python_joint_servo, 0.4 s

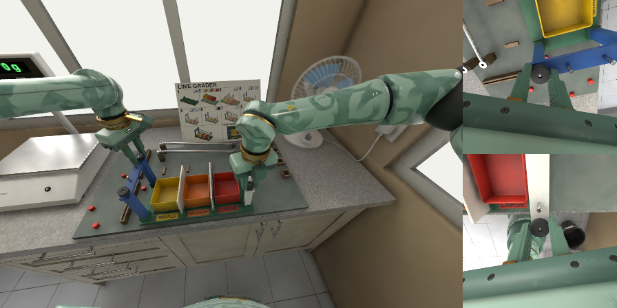R joints 109 18 -109 108 -105 86 -141, 394 -39 154, 0 0 -100, 37 -93 0, 26. L joints 117 56 -117 102 130 -96 144, 463 316 186, 0 0 -100, -95 30 0, 26. Torso joints 402. Base. Camera 128 4 533, 72 3 -70, 4 -100 0
right.servo_j([1.909, 0.317, -1.899, 1.879, -1.833, 1.506, -2.470])
right.gripper.move(0.026)
left.servo_j([2.051, 0.981, -2.040, 1.784, 2.272, -1.675, 2.508])
left.gripper.move(0.026)
torso.move(0.402)
base.move(0.000, 0.000, 0.000)

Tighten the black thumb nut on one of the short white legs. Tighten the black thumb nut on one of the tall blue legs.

right.servo_j([1.861, 0.332, -1.844, 1.874, -1.884, 1.572, -1.648])
right.gripper.move(0.000)
left.servo_j([1.932, 1.007, -1.881, 1.783, 2.256, -1.771, 1.711])
left.gripper.move(0.000)
